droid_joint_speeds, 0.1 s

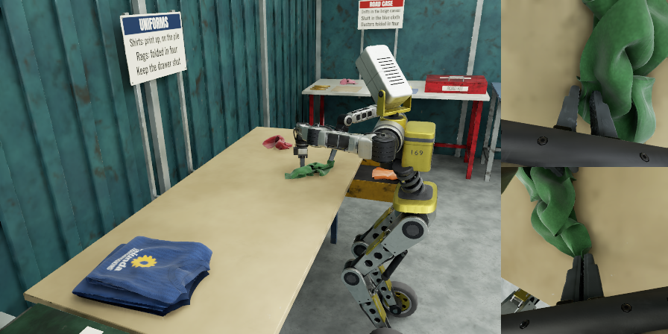R joints 63 82 -73 135 87 -57 27, 340 -204 871, 21 44 -87, 45 -84 -32, 2. L joints 89 -17 -103 47 97 -83 -96, 468 -119 834, -1 5 -100, -34 94 6, 15. Torso joints 346. Base. Camera -102 1711 1620, 40 -84 -37, -91 -41 -5

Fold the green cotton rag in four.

[0.00, -0.01, 0.00, 0.00, 0.00, 0.00, 0.01, 0.99, 0.01, 0.06, 0.04, 0.05, 0.04, -0.03, -0.03, 0.90, 0.000, 0.000, 0.000, 0.00]
